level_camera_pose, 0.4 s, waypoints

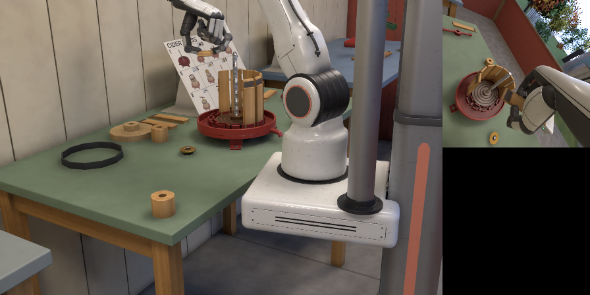R -51 271 1549, 2 99 -14, 100 -3 -6, 16, tips 24 41 154, 24 92 156, 9 64 89, -14 60 80, -31 60 72. Base. Camera 1302, -1 34 94, 100 3 0
R487568637502599486600497494016t500500500i500500500m500500500r500500500l500500500 B500500500

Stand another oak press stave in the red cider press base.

R507563646503600493598496481001t501514495i502486494l501499501
